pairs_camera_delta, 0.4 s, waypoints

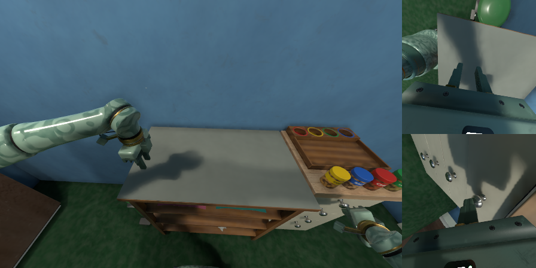R 605 325 556, 37 6 93, -24 -96 16, 0. L -209 103 499, 1 72 69, 8 -69 72, 30. Base. Camera 654, 0 -72 -70

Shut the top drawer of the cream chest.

R: position x=+1 y=-12 z=+11 | L: position x=+0 y=+0 z=+0 | base forward=+0 left=+0 turn_left=-0.1
